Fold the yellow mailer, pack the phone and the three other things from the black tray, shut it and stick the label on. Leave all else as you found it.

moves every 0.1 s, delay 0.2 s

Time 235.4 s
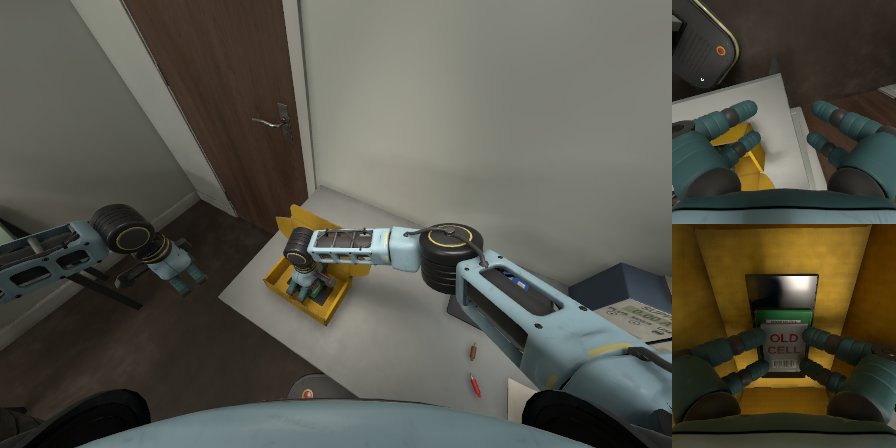C552 R487665316500600500448500415031t519477609i519524610m481524610r481477609e554582293 L416632308500600508428495570049t519533616i519468616m481467616r481533616e380554240 E500552

hold
hold
hold
R502499499
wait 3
R501498499t500505498i500492495m500494497r500507497
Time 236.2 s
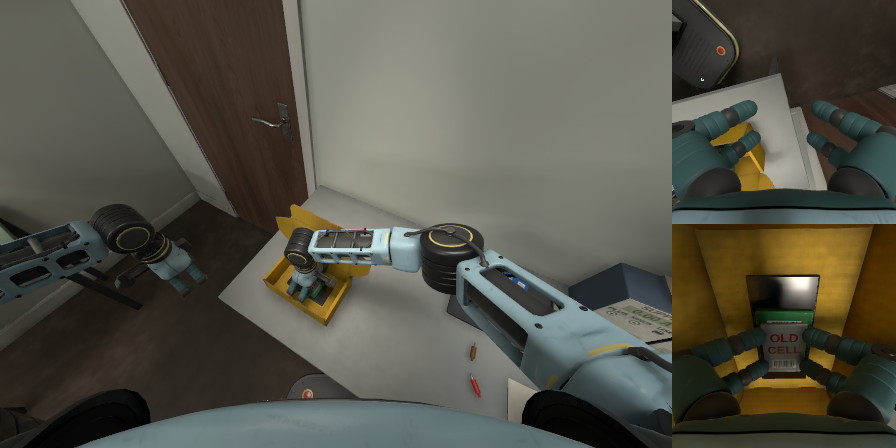C552 R487665316500600500448500415031t519477609i519524610m481524610r481477610e555582293 L416632308500600508428495570049t519533616i519468616m481467616r481533616e380554240 E500552

R501497499t500502499i500497498m500498499r500502499
R501497499t500499500i500501500m500501500r500499500
R501494499t500497501i500503501m500503501r500497501
R501479499t500496502i500504502m500504502r500496502
R501461499t500492506i500508506m500508506r500491506e509480510
R501446499r500493505e511473513
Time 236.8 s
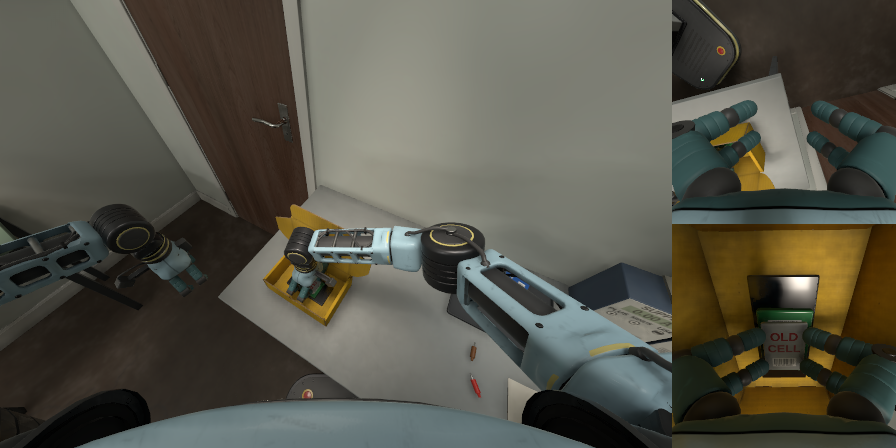C552 R487664316500600500448500415033t519475610i519525610m481525610r481476610e556581293 L416632308500600508428495570049t519533616i519468616m481467616r481533616e380554240 E500552

R501439499e511470513
R501433498e511470511
R501427499e509467510
R501422499
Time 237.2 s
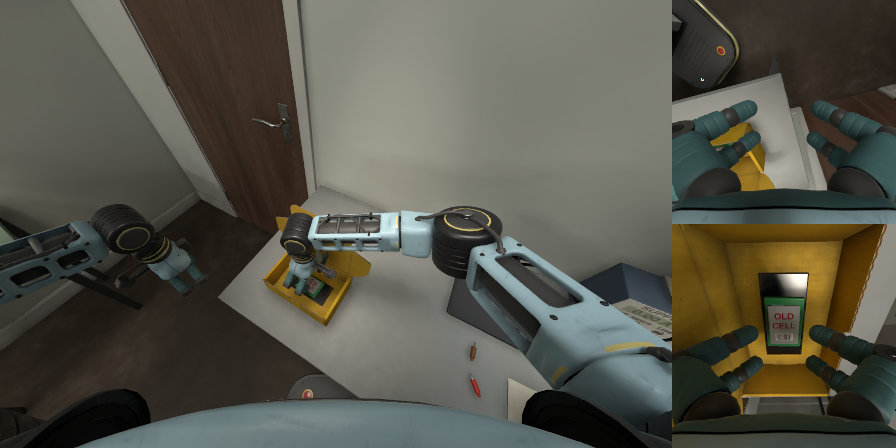C552 R487643316499600501448500415047t519468615i519532615m481532616r481469615e560571298 L416632308500600508428495570049t519533616i519468616m481467616r481533616e380554240 E500552

R501420499
R501420498
R502420499
R502420499e497463503
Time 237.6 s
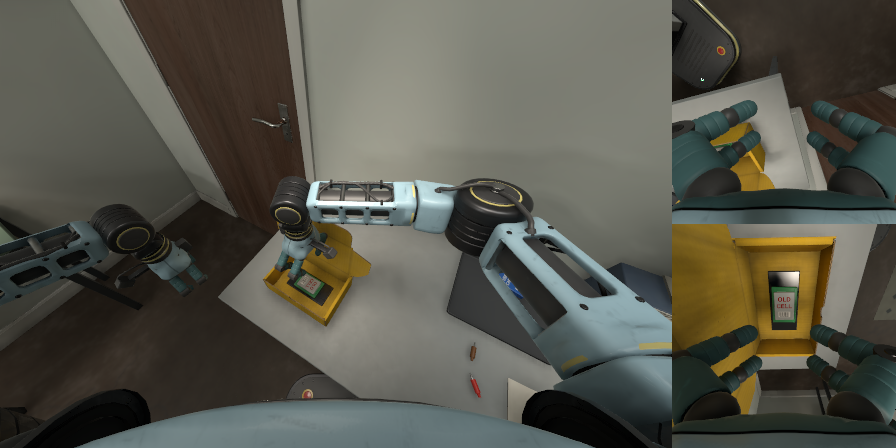C552 R487617316499600501448500415047t519468615i519532615m481532616r481468615e563560301 L416632308500600508428495570049t519533616i519468616m481467616r481533616e380554240 E500552

R507423499499499499500e501463500
R524437501499494499500 Le500501501
R546454504499489500500
R565473507500485500500
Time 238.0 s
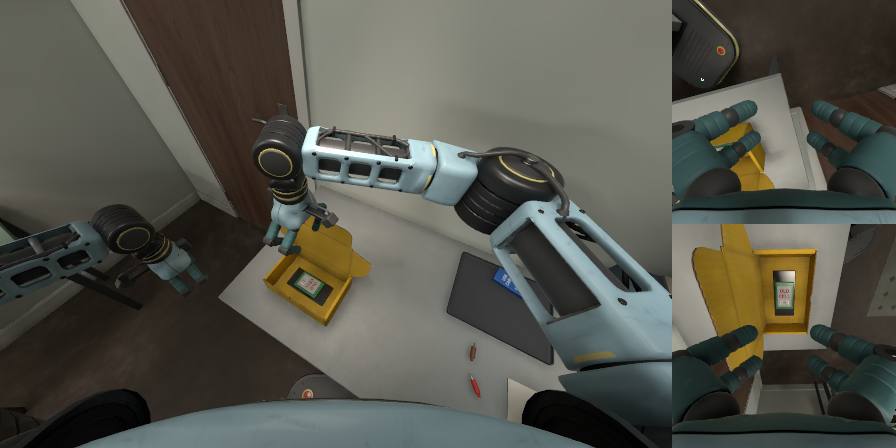C552 R488594316499600501448500414047t519468615i519532615m481532616r481468615e564548301 L416632308500600508428495570049t519533616i519468616m481467616r481533616e380554240 E500552

R576488509500483500500
R580497509499481499500e566503485
R579501508499481499500e564497479
R576510508499481498500e560500475
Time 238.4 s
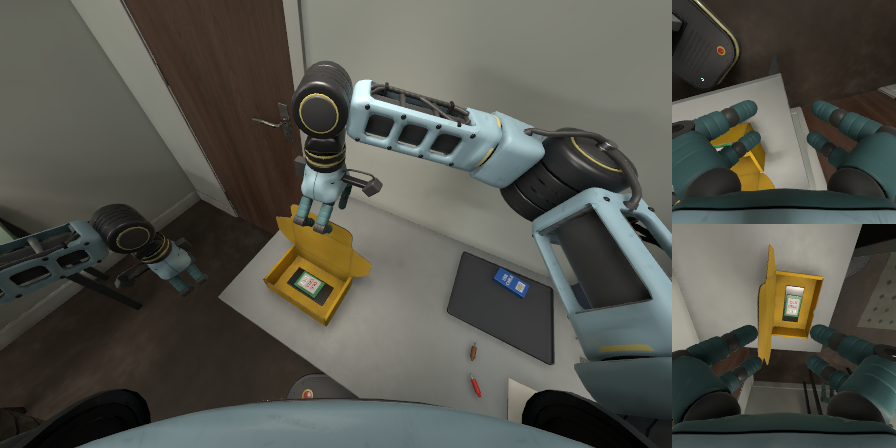C552 R512585319498600501466501406047t519468615i519532615m481532616r481468615e585547298 L416632308500600508428495570049t519533616i519468616m481467616r481533616e380554240 E500552

R571521507500483499500e555507472
R557541506499486499500
R543558504499490499500
R531570503500493499500
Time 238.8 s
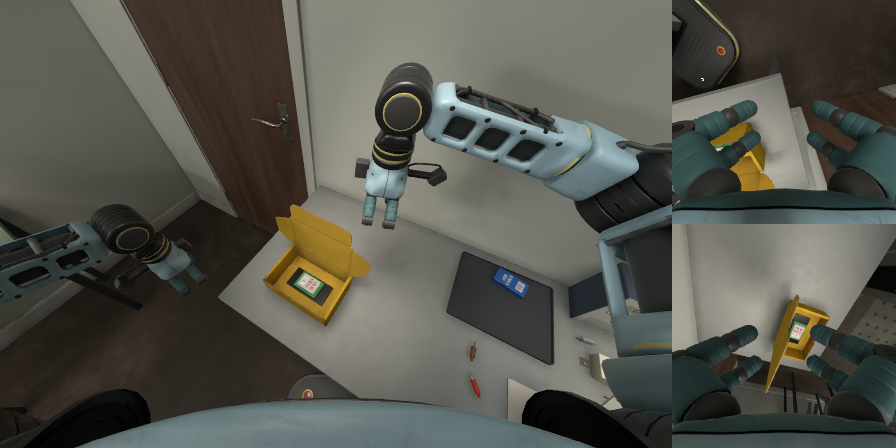C552 R533590322499600501484501401047t519468615i519532615m481532616r481468615e605549290 L416632308501600508428495570049t519533616i519468616m481467616r481533616e380554240 E500552

R525574502500494499500
R523575501501495499500
R522575501501495500500
R523575501501495500500
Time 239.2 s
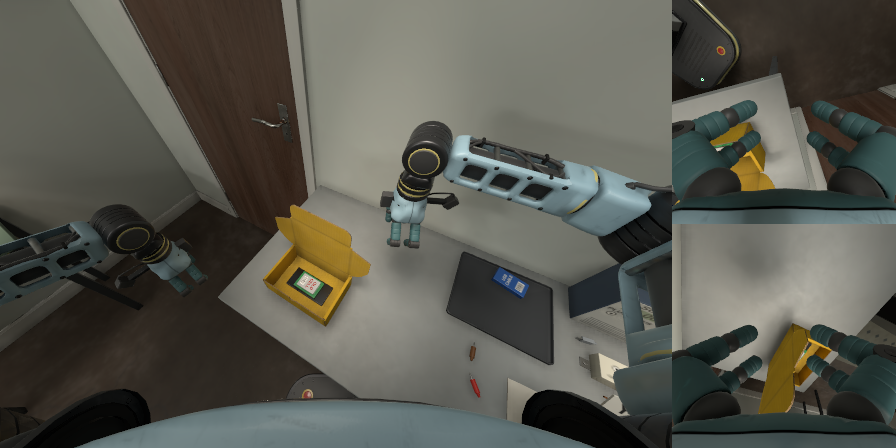C552 R545616324500600499494499400048t519468615i519532615m481532616r481468615e611559284 L416632308500600508428495570049t519533616i519468616m481467616r481533616e380554240 E500552

R522572501501495500500
R516551501
R508527500501498500500
hold
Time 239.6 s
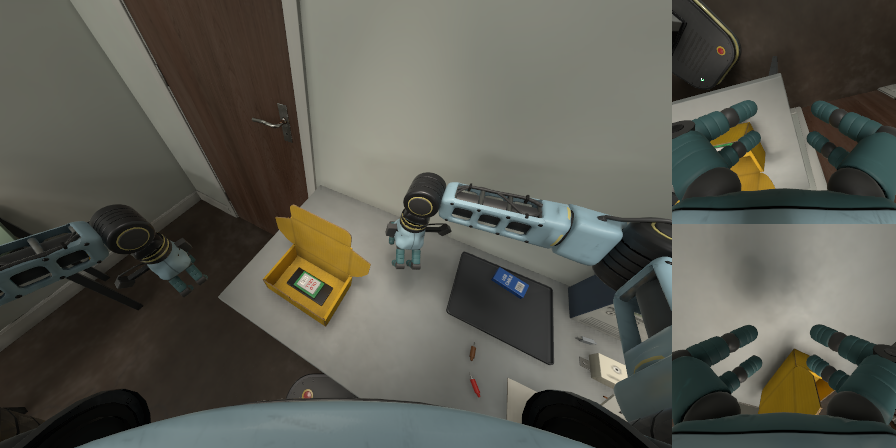C552 R552640324500600499500499400048t519468615i519532615m481532616r481468615e612568281 L416632308500600508428495570049t519533616i519468616m481467616r481533616e380554240 E500552

hold
hold
R501500499
hold
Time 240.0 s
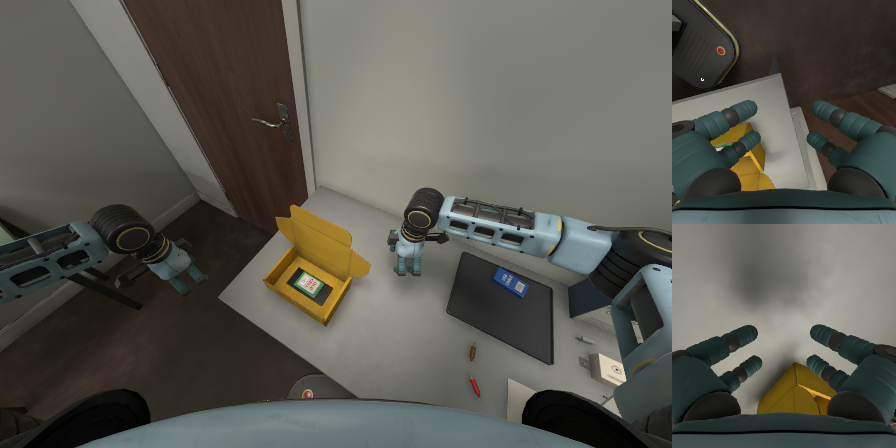C552 R552642325500600500501500400048t519468615i519532615m481532616r481468615e612568281 L416632308500600508428495570049t519533616i519468616m481467616r481533616e380554240 E500552

hold
hold
R500500499
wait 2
B498497502
B492488509
B483475518
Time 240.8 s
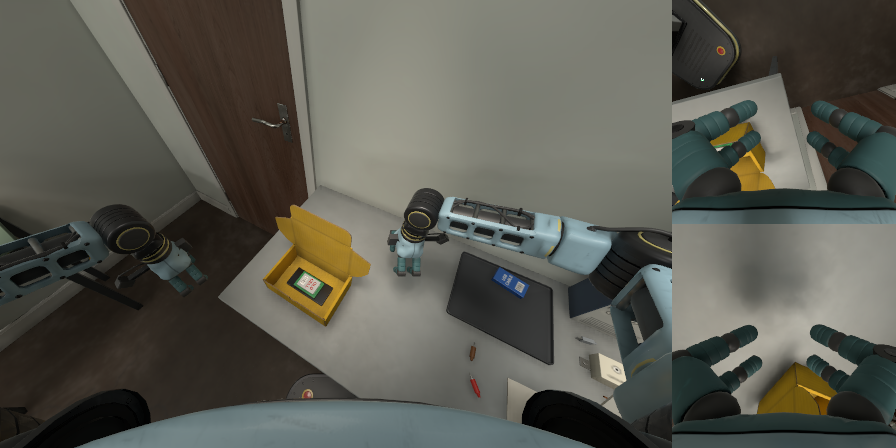C552 R552642325500600500501500400048t519468615i519532615m481532616r481468615e613568280 L416632308500600508428495570049t519533616i519468616m481467616r481533616e380554240 E500552

B475463526
B469455532
B466451536
B467451536
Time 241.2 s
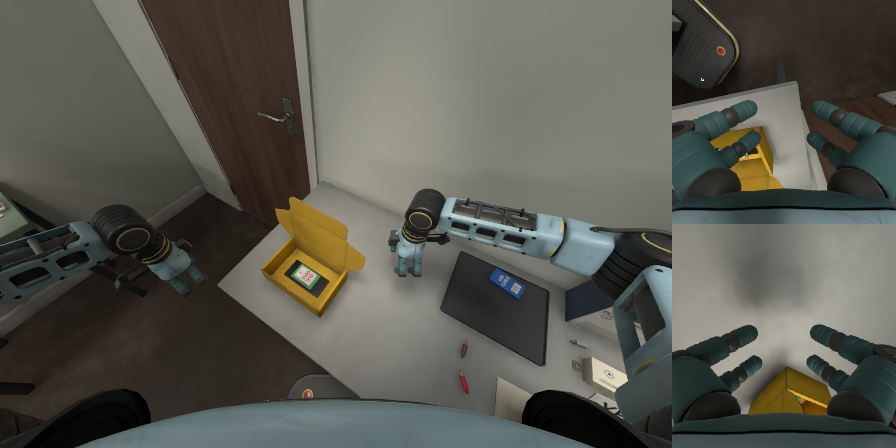C552 R553642324500600500501500400048t519468615i519532615m481532616r481468615e612568280 L416632308500600508428495570049t519533616i519468616m481467616r481533616e378554243 E500552

B470455532
B475463526
B483475518
B492488509
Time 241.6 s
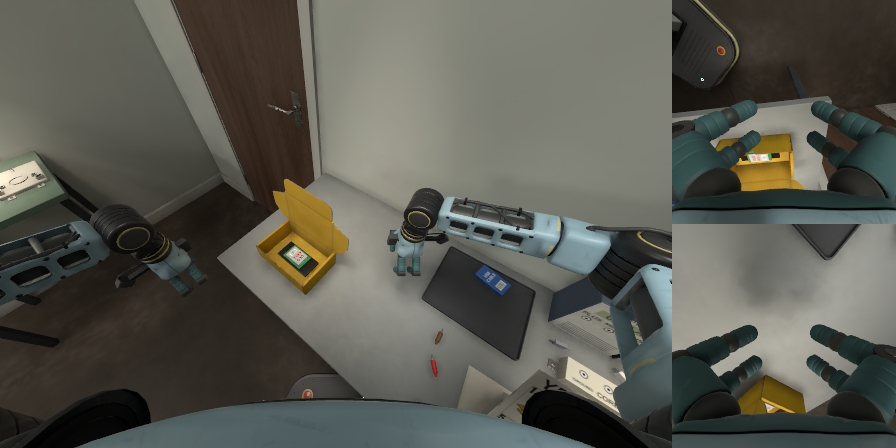C552 R552642325500600500501500400048t519468615i519532615m481532616r481468615e610569282 L415632309500600508428495570049t519533616i519468616m481467616r481533616e378554243 E500552

hold
hold
hold
hold
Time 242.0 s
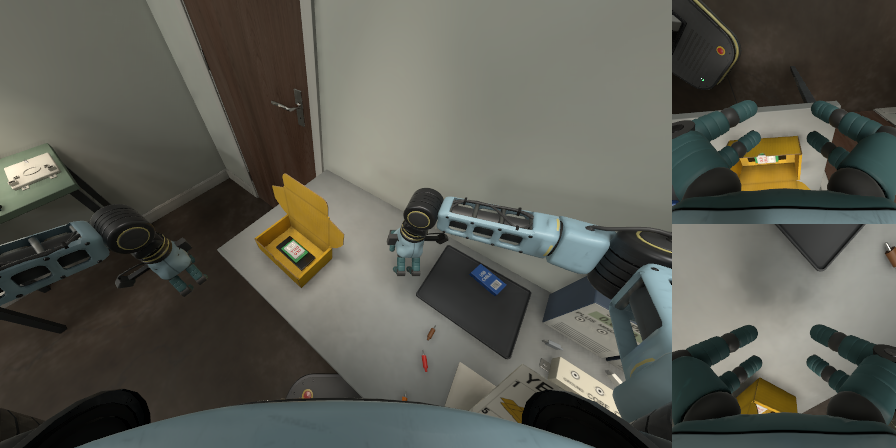C552 R552642325500600500501500400048t519468615i519532615m481532616r481468615e613568280 L416633308501600508428495570049t519533616i519468616m481467616r481533616e381554240 E500552

hold
hold
hold
hold
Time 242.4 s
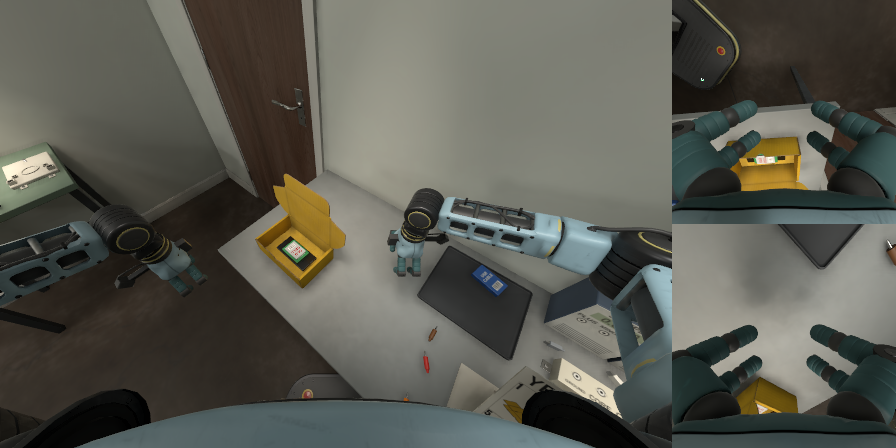C552 R552642325500600500501500400048t519468615i519532615m481532616r481468615e612568281 L416632308500600508428495570049t519533616i519468616m481467616r481533616e380554240 E500552

hold
hold
hold
hold
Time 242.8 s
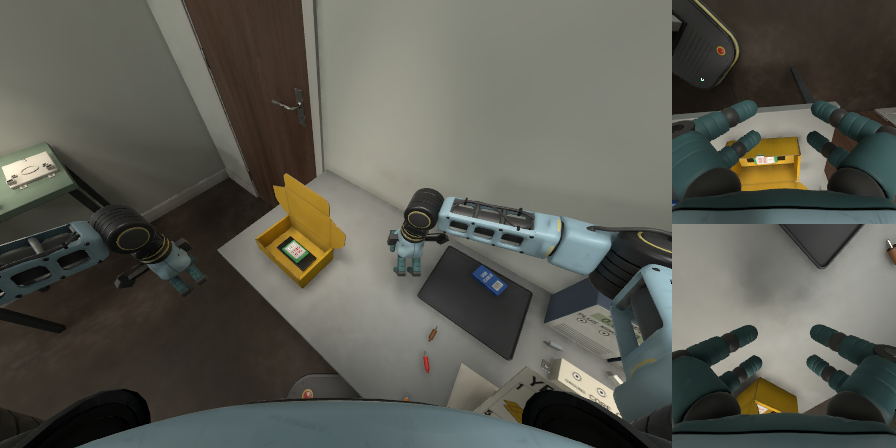C552 R552642325500600500501500400048t519468615i519532615m481532616r481468615e612568280 L416632308500600508428495570049t519533616i519468616m481467616r481533616e380554240 E500552

Rt500496504i500504504m500504504r500496504
Rt500486512i500514512m500514512r500485512
Rt500474515i500526515m500526515r500474515
Rt500471511i500526512m500525512r500474512
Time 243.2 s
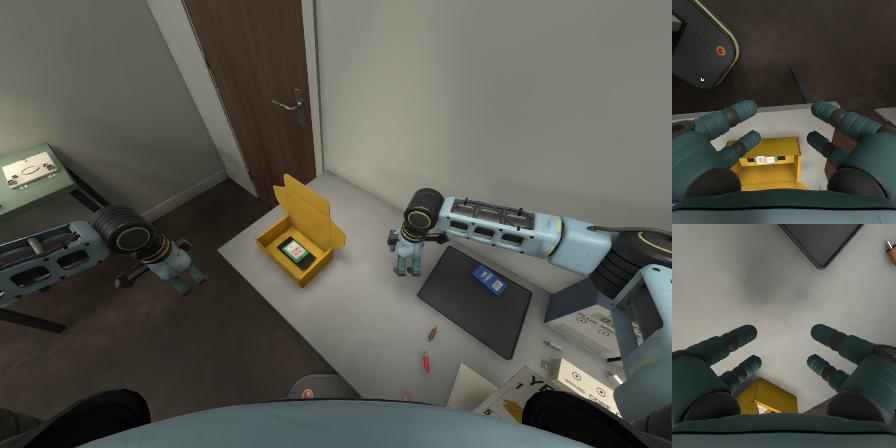C552 R552642325500600500501500400064t519459623i519540623m481540623r481460622e612568280 L416632308500600508428495570049t519533616i519468616m481467616r481533616e380554240 E500552

Rt500481505i500522506m500522505r500478506
Ri500512501
Rt500497500i500506500r500494500
hold
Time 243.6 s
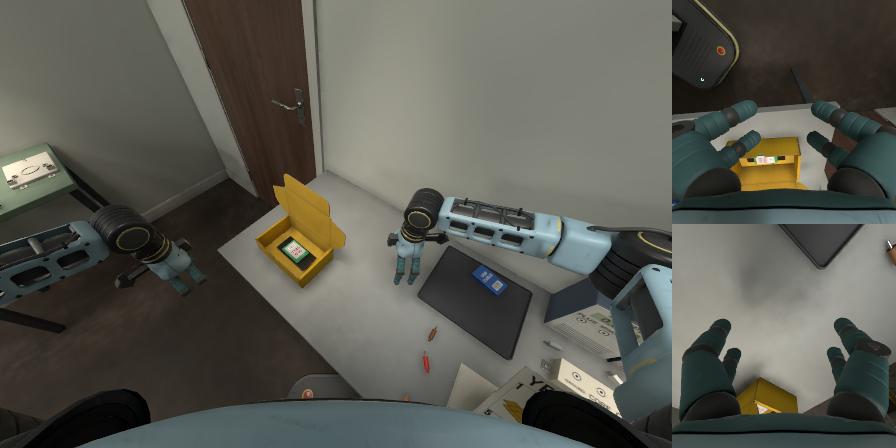C552 R552642325500600500501500400112t519435631i519564631m481564631r481436631e612568281 L416632308500600508428495570049t519533616i519468616m481467616r481533616e380554240 E500552

R502500499500502500500t500503500i500496500m500495500r500505500
R514501498500513500500t500505502i500491503m500491503r500508503
R528503497500526500500t500502500i500497500m500497500r500503500
R539504497500537500500t500505501i500491502m500491502r500509502
R544504497500541500500t500514502i500479503m500478503r500522503
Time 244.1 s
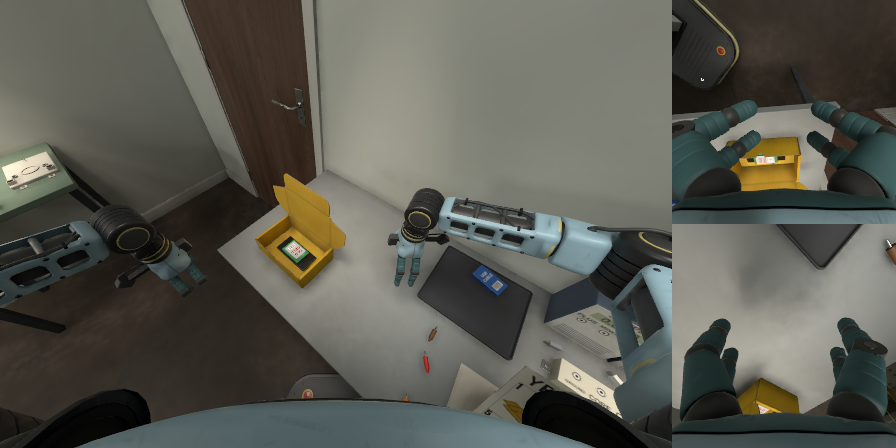C552 R554642324500600500493500400107t519438632i519561632m481561632r481439632e615568278 L416632308500600508428495570049t519533616i519468616m481467616r481533616e380554240 E500552

R545504496500543500500t500500499i500499500m500499500r500501500
R545505496500543500500t500506501i500490501m500490501r500510501
R544505497500543500500t500493498i500512497m500513497r500487497
R544505496500543500500m500510497r500490497
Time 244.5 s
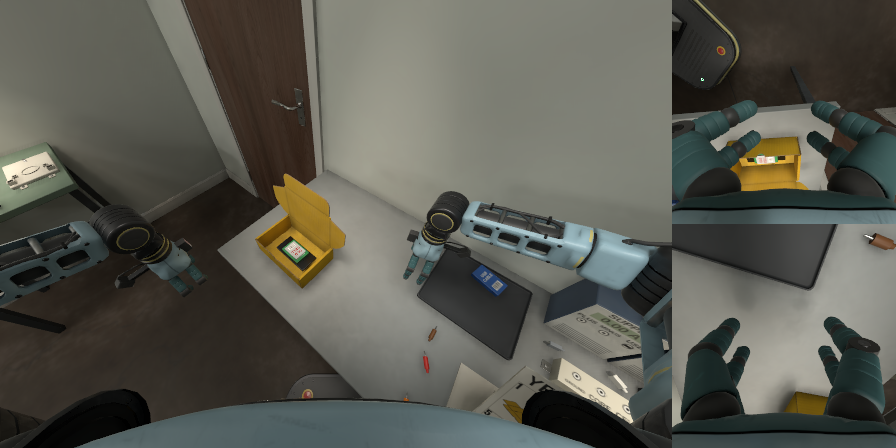C552 R570644324500600500442500418092t519443633i519551634m481551634r481449634e621567270 L416632308500600508428495570049t519533616i519468616m481467616r481533616e380554240 E500552

R544505497500542500500
R545504496500542500500i500505498
R545505496500542500500
R544505496500543499500
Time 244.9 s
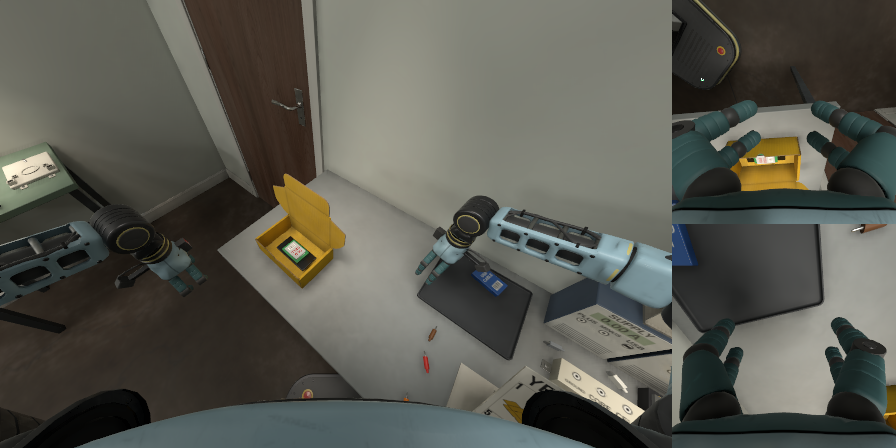C552 R583646323499600500413500451104t519440632i519559632m481560632r481440632e626566263 L416632308500600508428495570049t519533616i519468616m481467616r481533616e380554240 E500552

R544505497500543499500
R544504497500543500500e506492489
R544504497500542500500
R544504497500542500500
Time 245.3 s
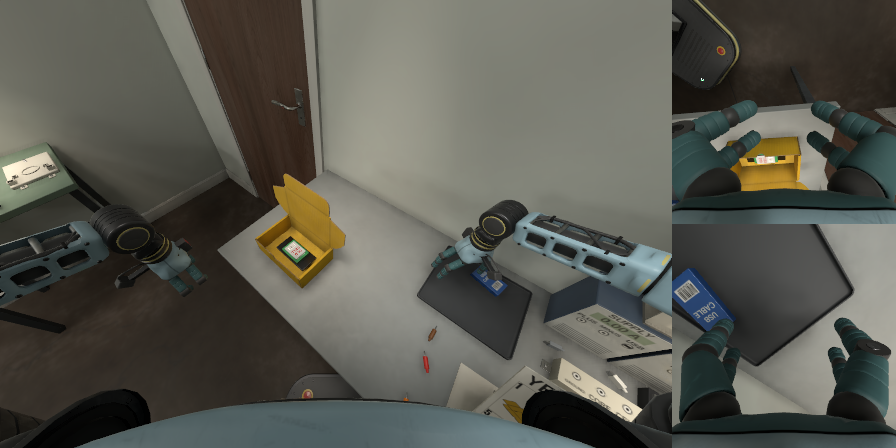C552 R599648322500600500400500500105t519439632i519561631m481561631r481439631e629564257 L416632308500600508428495570049t519533616i519468616m481467616r481533616e380554240 E500552

R544505496500542500500
R544505496500543500500
R544505496500543499500
R543504497500541499500
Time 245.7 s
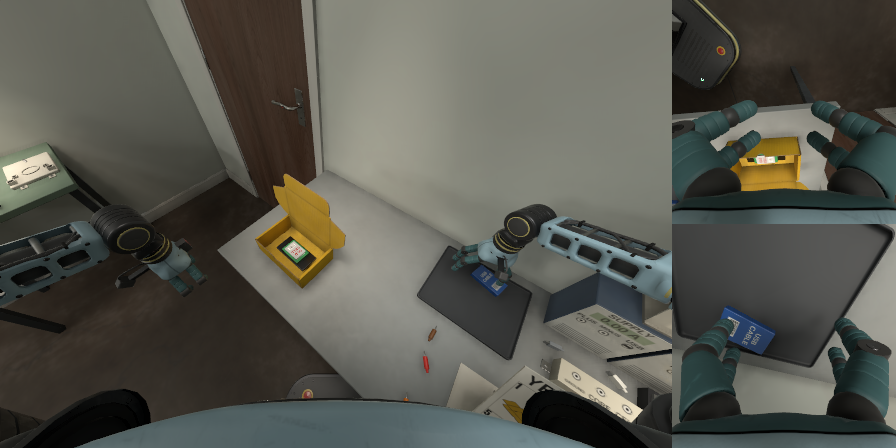C552 R614649322499600500412499548105t519439632i519561631m481561631r481439631e631562253 L416632308500600508428495570049t519533616i519468616m481467616r481533616e380554240 E500552

R531502497500530499500
R517501498
hold
hold
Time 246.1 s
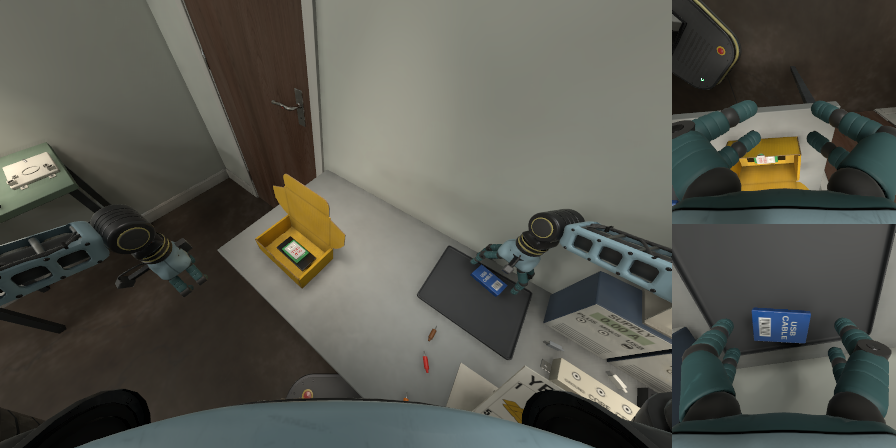C552 R626651321500600500441500581105t519439632i519561631m481561631r481439631e631562252 L416632308500600508428495570049t519533616i519468616m481467616r481533616e380554240 E500552

hold
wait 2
R499499499
R498499499
hold
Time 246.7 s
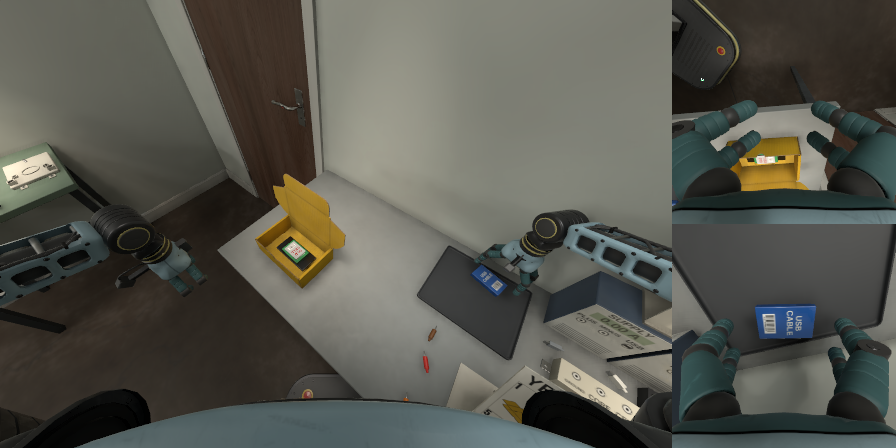C552 R627651321500600500442500582105t519439632i519561631m481561631r481439631e631562252 L416632308500600508428495570049t519533616i519468616m481467616r481533616e380554240 E500552

R499499499
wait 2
R500511500
R501522500
R500531500500499500500
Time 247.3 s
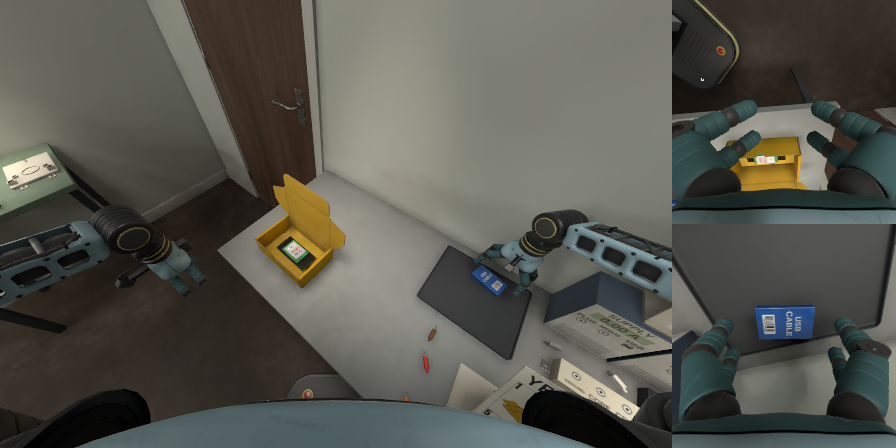C552 R627651321500600500442500582105t519439632i519561631m481561631r481439631e631562252 L416632308500600508428495570049t519533616i519468616m481467616r481533616e380554240 E500552

R501531500
R500527500
R500522499
R500516499
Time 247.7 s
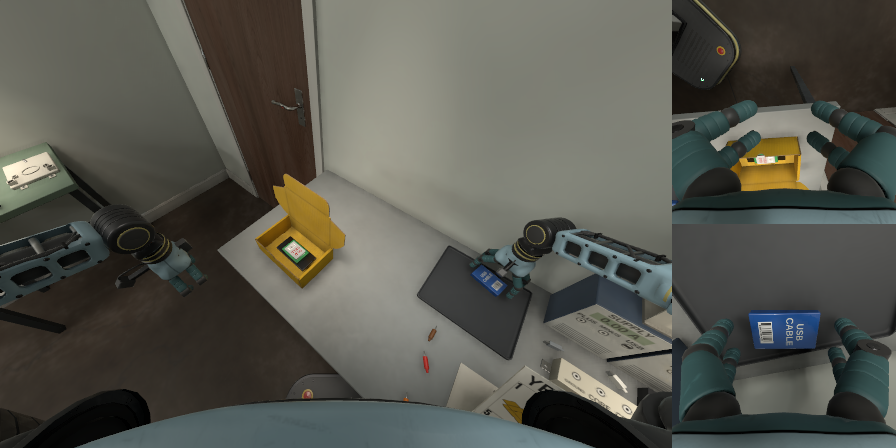C552 R627661321500600499442501581105t519439632i519561631m481561631r481439631e629567256 L416632308500600508428495570049t519533616i519468616m481467616r481533616e380554240 E500552

R500512499
hold
hold
hold
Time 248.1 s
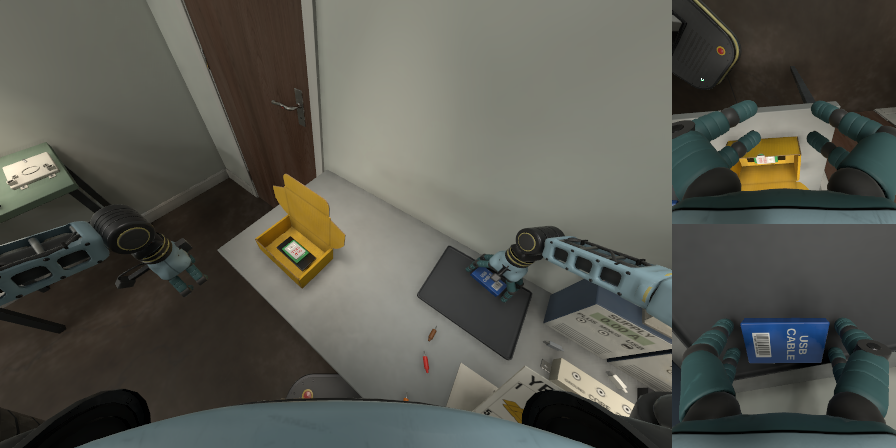C552 R627667321500600500442500581105t519439632i519561631m481561631r481439631e627569257 L416632308500600508428495570049t519533616i519468616m481467616r481533616e380554240 E500552

R500502499t500505500i500494500m500494500r500506500
R500503499t500511500i500488500m500488500r500512500
Rt500511500i500488500m500488500r500512500
Ri500493500m500493500r500507500
Rt500504500i500493501m500493501r500506501
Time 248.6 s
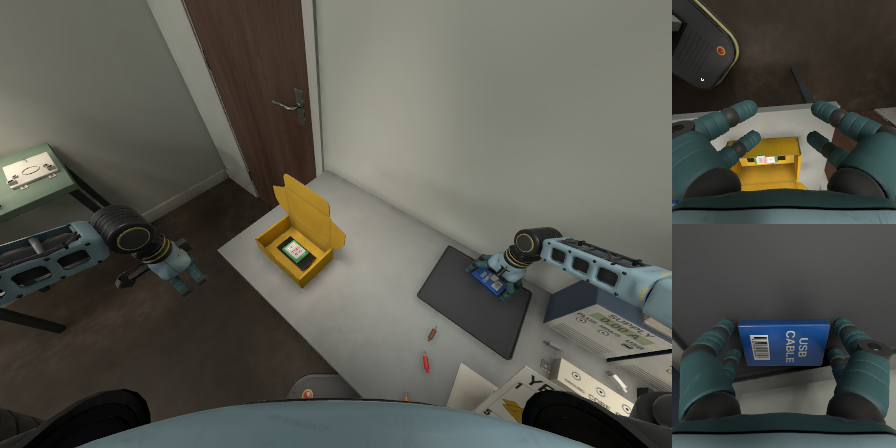C552 R627667322500600500442500581095t519444631i519556631m481556631r481445631e628570258 L416632308500600508428495570049t519533616i519468616m481467616r481533616e380554240 E500552

Rt500507501i500488501m500488501r500511501
Rt500509501i500484501m500484501r500515501
hold
Ri500486501m500486501
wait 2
R501499499
R501495499
R501491499
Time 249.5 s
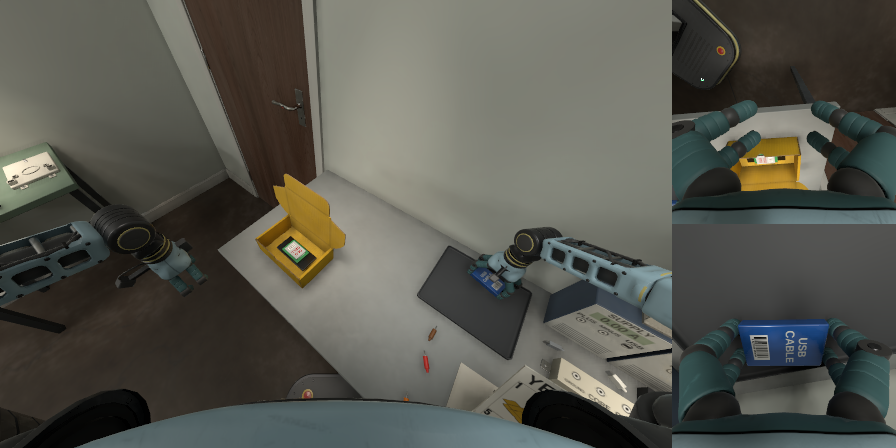C552 R627667322500600500442500581085t519449631i519550631m481550631r481449631e628569258 L416632309500600508428495570049t519533616i519468616m481467616r481533616e380554241 E500552

R500486499
R499471499500499500500
R498457499500497500500
R494452500500487500500
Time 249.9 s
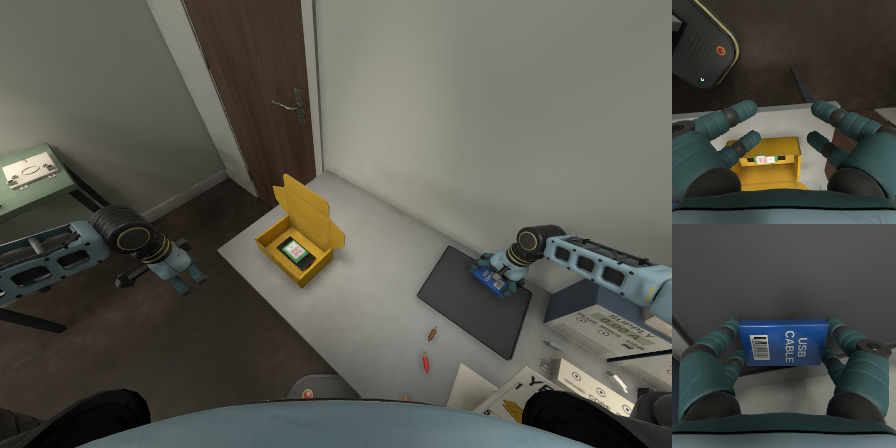C552 R627660321500600500441500581084t519449631i519550631m481550631r481449631e629567256 L416632308500600508428495570049t519533616i519468616m481467616r481533616e380554240 E500552

R490457500500476500500
R486469501500466500500
R484479502500460501500
R482488502499457501500
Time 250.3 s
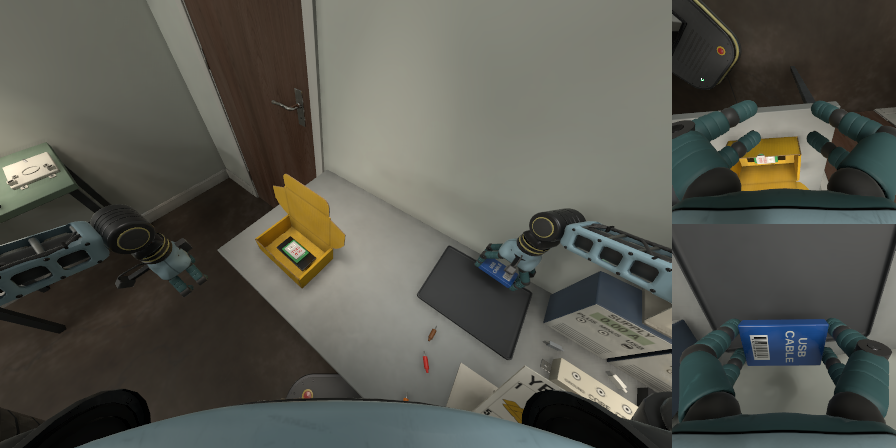C552 R624647322501600501421500561084t519449631i519550631m481550631r481449631e631562252 L416632308500600508428495570049t519533616i519468616m481467616r481533616e380554240 E500552

R482492502499457500500e499497506
R481495502500457500500
R481496502500457500500
R481497501500457500500
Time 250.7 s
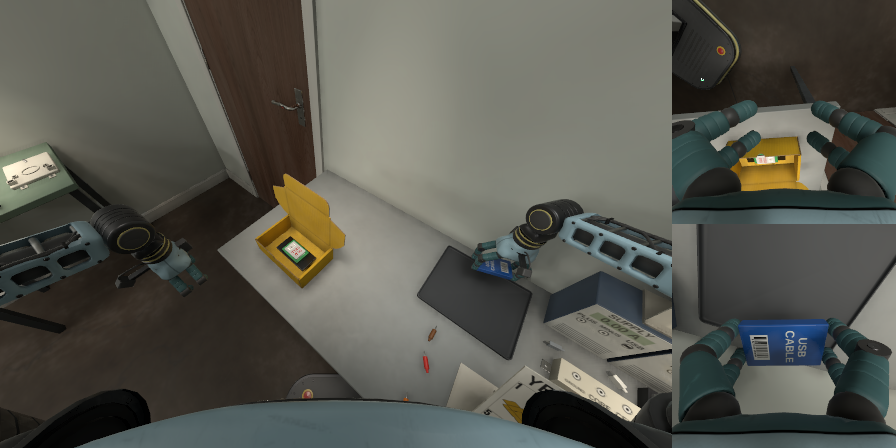C552 R617644323500600500401500515084t519449631i519550631m481550631r481449631e631560252 L416632308500600508428495570049t519533616i519468616m481467616r481533616e380554240 E500552

R482498501500457500500
R482498502500457500500
R482498502500457500500
R482497502500457500500
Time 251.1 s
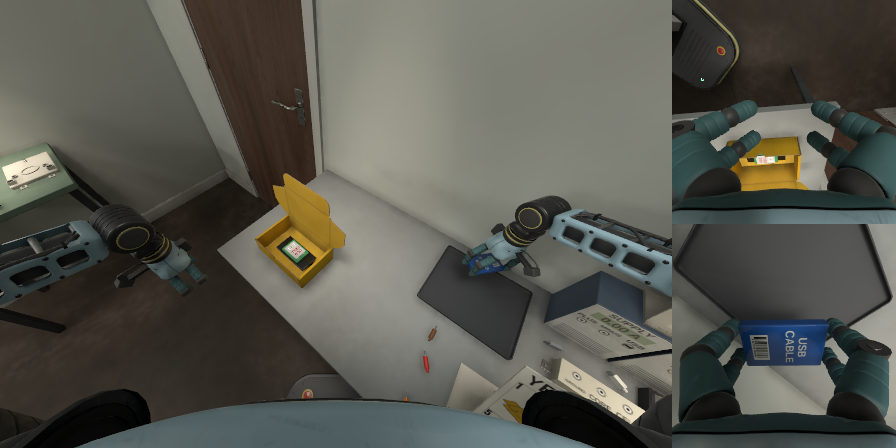C552 R612644323500600500404500471084t519449631i519550631m481550631r481449631e631561254 L416632308500600508428495570049t519533616i519468616m481467616r481533616e380554240 E500552

R481497501500457500500
R482497501500458500500
R482497501500458500500
R482497502500457500500
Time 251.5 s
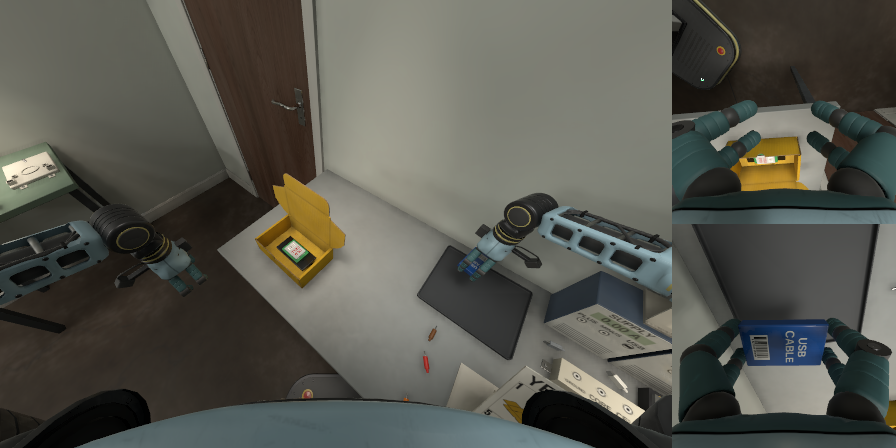C552 R606643324500600500431500428084t519449631i519550631m481550631r481449631e630562256 L416632308500600508428495570049t519533616i519468616m481467616r481533616e380554240 E500552

R482497502500457500500
R482498502500457500500
R483498501500459500500e496498510
R488498501500471500500e497499507
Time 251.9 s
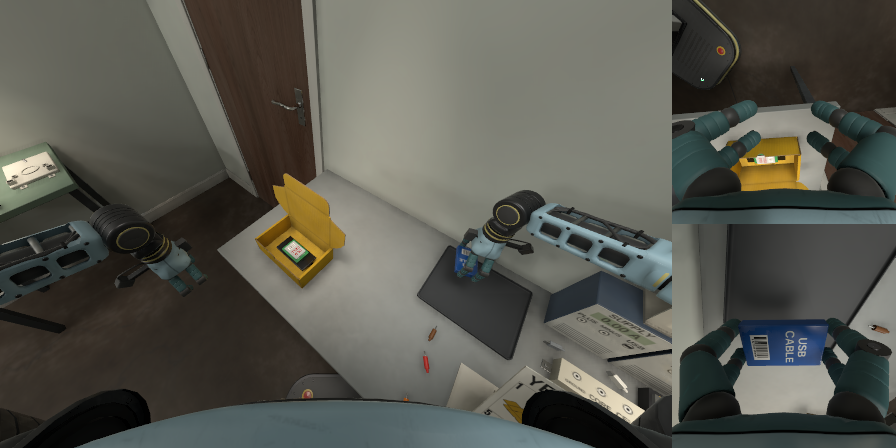C552 R600642325500600500475500403084t519449631i519550631m481550631r481449631e629563258 L416632308500600508428495570049t519533616i519468616m481467616r481533616e380554240 E500552

Re499498503
R498499499
hold
hold
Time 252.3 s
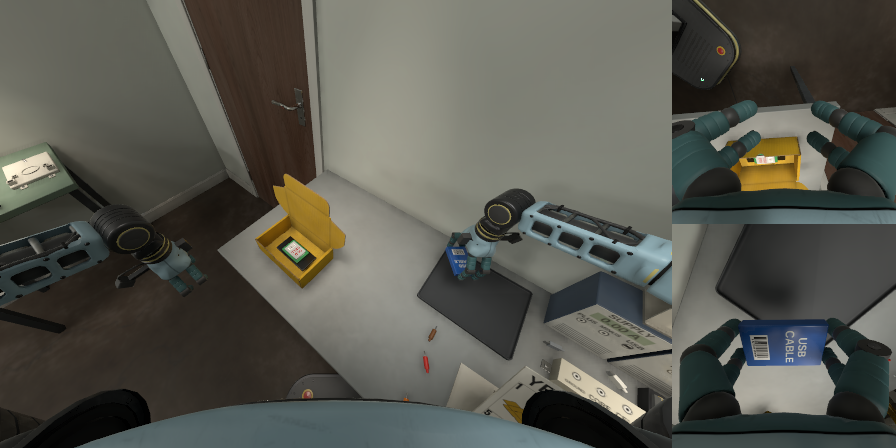C552 R597642325500600500500500400084t519449631i519550631m481550631r481449631e628562260 L416632308500600508428495570049t519533616i519468616m481467616r481533616e380554240 E500552

hold
B500502498
B500507494
B499515487
R499499499500499500500 B499524480
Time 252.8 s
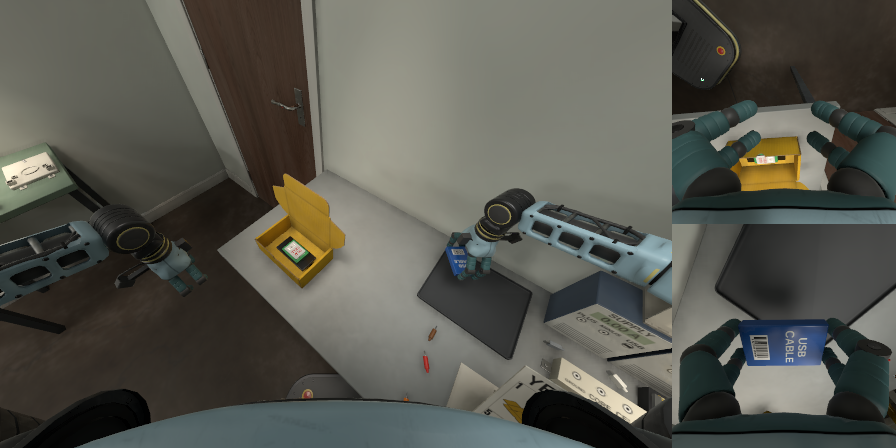C552 R596642325500600500500500400084t519449631i519550631m481550631r481449631e628562260 L415632308500600508428495570049t519533616i519468616m481467616r481533616e379554240 E500552

B499532473
R497498499 B499539467
B499546461
B499553456
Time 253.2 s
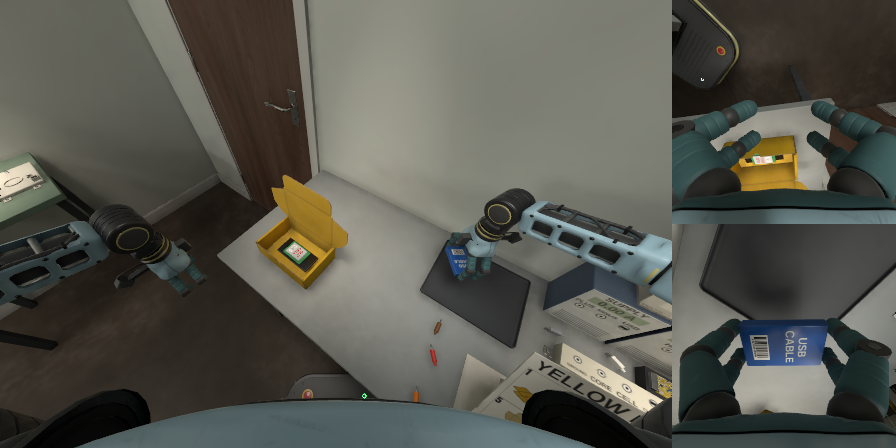C552 R596642325500600500501500400084t519449631i519550631m481550631r481449631e628562260 L415632308500600508428495570049t519533616i519468616m481467616r481533616e379554240 E500552

B499558452
B500562448
B500566444
B500569441
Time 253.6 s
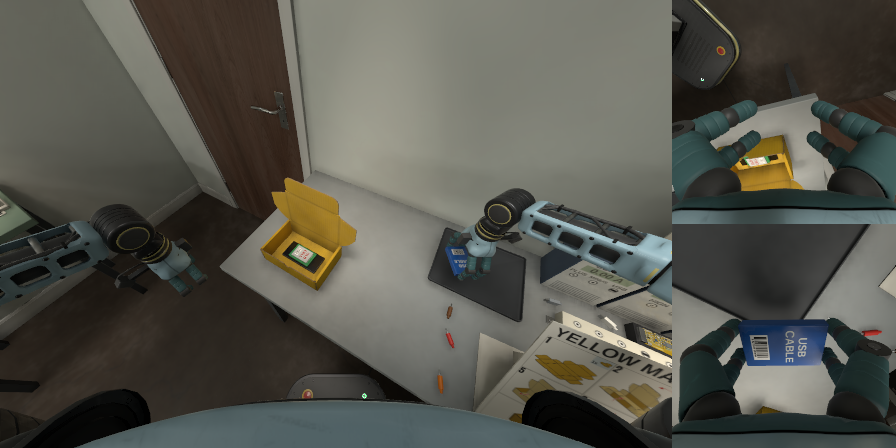C552 R596642326500600500501500400084t519449631i519550631m481550631r481449631e628562260 L415632308500600508428495570049t519533616i519468616m481467616r481533616e379554240 E500552

B500571440
B500572439
B500572440
B500570441
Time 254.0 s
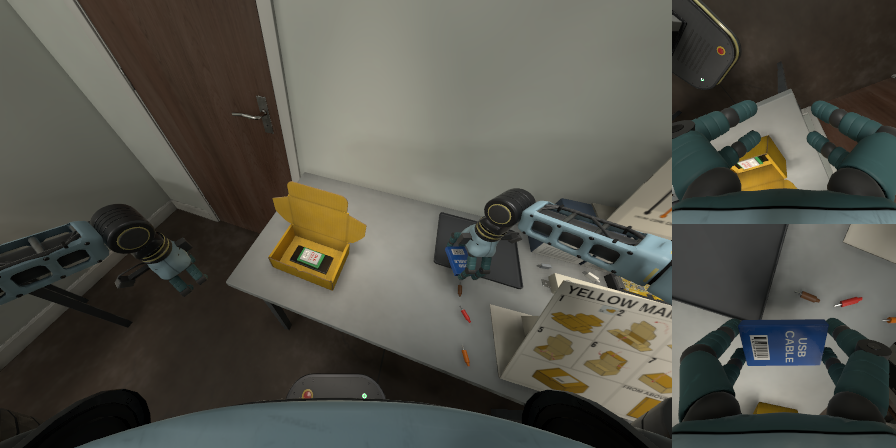C552 R597642326500600500501500400084t519449631i519550631m481550631r481449631e628562260 L416632309500600508428495570049t519533616i519468616m481467616r481533616e380554241 E500552

B500568443
B500565445
B499561448
B499556452
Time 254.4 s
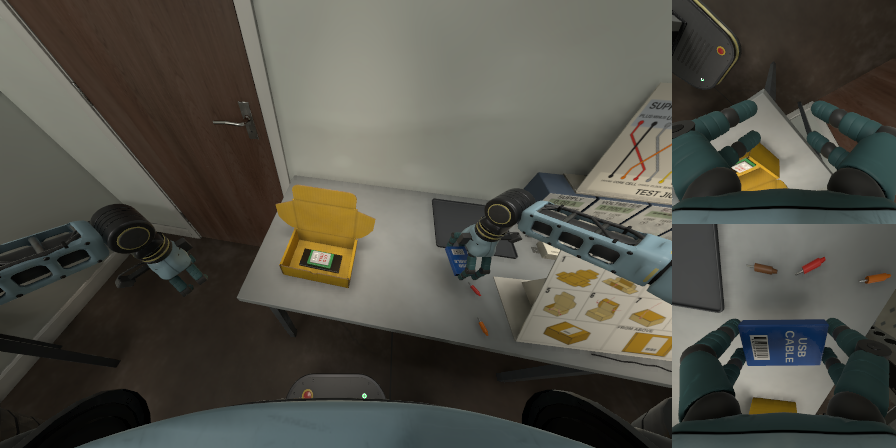C552 R597642326500600500501500400084t519449631i519550631m481550631r481449631e628562260 L416632309500600508428495570049t519533616i519468616m481467616r481533616e380554241 E500552

B499550457
B500544463
B499537470
B499529476
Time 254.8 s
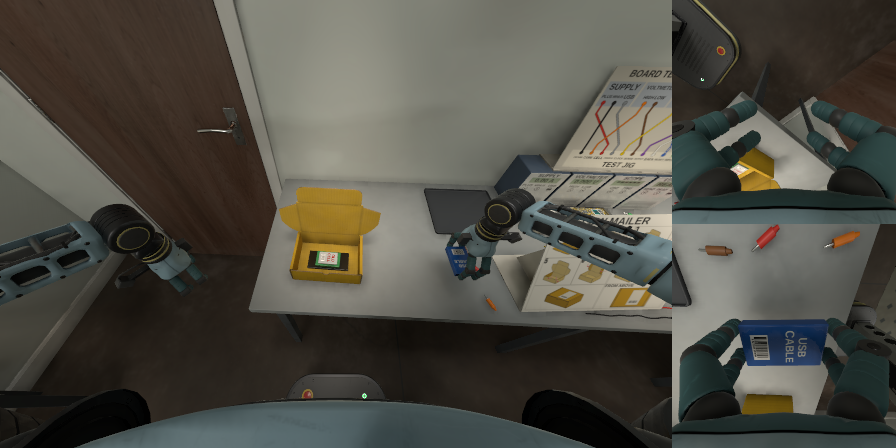C552 R597642326500600500501500400084t519449631i519550631m481550631r481449631e629562260 L416632309501600508428495570049t519533616i519468616m481467616r481533616e381554241 E500552

B499520482
B500512489
hold
hold
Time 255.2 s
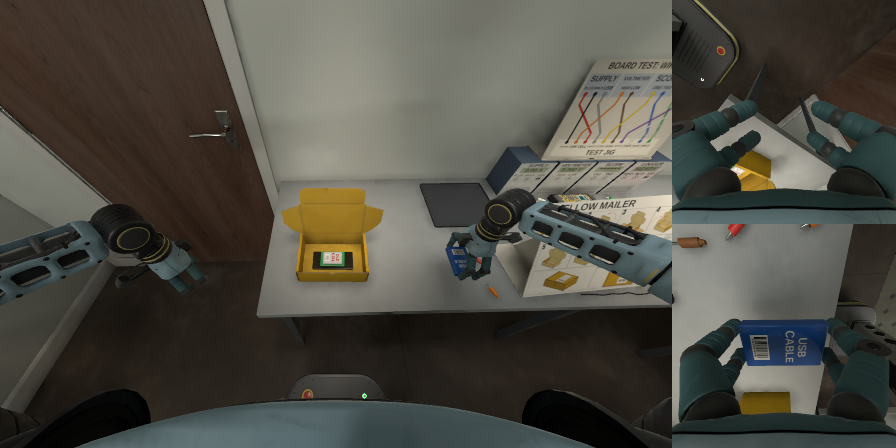C552 R597642326500600500501500400084t519449631i519550631m481550631r481449631e629562260 L416632308500600508428495570049t519533616i519468616m481467616r481533616e381554240 E500552

hold
hold
hold
R476499494500511500500
